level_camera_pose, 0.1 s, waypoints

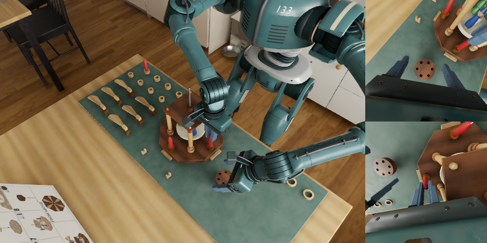R 59 726 496, 0 100 0, -69 0 72, 12. L 90 764 375, -56 78 28, 44 -1 90, 85. Base. Camera 833, -4 79 61, 100 5 0
R515682374500600500431500572012 L522691344444578528544499590085 B500500500

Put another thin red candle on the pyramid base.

R515683374500600500432500574000
